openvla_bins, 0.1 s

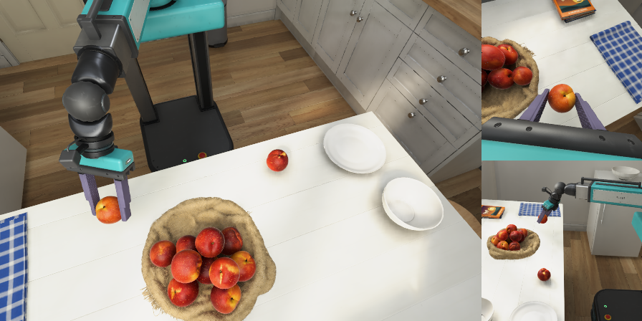R -307 121 619, -8 86 51, -98 -16 11, 64. Camera 695, 2 -55 -84

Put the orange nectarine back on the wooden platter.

146 125 125 128 124 118 123
